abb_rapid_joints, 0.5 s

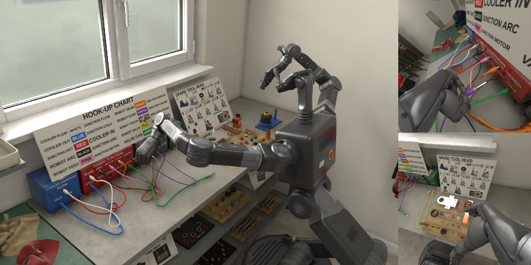R joints 143 72 -88 101 -58 95 -121, 396 -281 331, -27 55 -79, 94 -3 -34, 96, tips 15 -12 123, 21 106 124, 4 106 125, -13 107 122, -28 104 102. L joints 119 53 -108 77 -116 97 -62, 595 484 105, 17 1 -99, 8 -100 0, 0, tips 18 -36 106, 19 -54 108, 7 -45 62, -10 -43 56, -22 -42 51. Torso joints 169. Base. Camera -438 1335 974, 56 -68 -47, -76 -65 2
T_ROB_R: MoveAbsJ [143.2,71.7,-88.0,101.0,-58.2,95.3,-121.1], vmax, fine, tool0;
T_ROB_R: g_MoveTo 96.0;
T_ROB_R: Set_thumb [15.0,-12.1,123.1];
T_ROB_R: Set_index [21.1,105.7,124.2];
T_ROB_R: Set_middle [4.0,106.3,125.3];
T_ROB_R: Set_ring [-12.5,106.7,121.6];
T_ROB_R: Set_little [-28.1,104.4,102.2];
T_ROB_L: MoveAbsJ [118.5,53.2,-108.2,77.2,-115.8,97.4,-62.2], vmax, fine, tool0;
T_ROB_L: g_MoveTo 0.0;
T_ROB_L: Set_thumb [18.2,-36.5,105.7];
T_ROB_L: Set_index [18.9,-53.6,107.6];
T_ROB_L: Set_middle [6.7,-45.1,62.4];
T_ROB_L: Set_ring [-10.4,-43.0,55.7];
T_ROB_L: Set_little [-21.9,-41.6,51.1];
Set_torso [169.3];
Set_base [0.0,0.0,0.0];

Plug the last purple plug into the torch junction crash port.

T_ROB_R: MoveAbsJ [143.2,71.8,-87.9,101.1,-58.1,95.3,-121.1], vmax, fine, tool0;
T_ROB_R: Set_thumb [14.9,-12.0,123.1];
T_ROB_L: MoveAbsJ [113.7,46.8,-108.1,67.6,-116.0,92.7,-63.2], vmax, fine, tool0;
T_ROB_L: Set_thumb [20.1,-56.7,93.8];
T_ROB_L: Set_index [22.9,-35.4,94.8];
T_ROB_L: Set_middle [6.7,-45.1,61.4];
T_ROB_L: Set_ring [-10.6,-43.4,55.4];
T_ROB_L: Set_little [-21.9,-42.6,50.1];
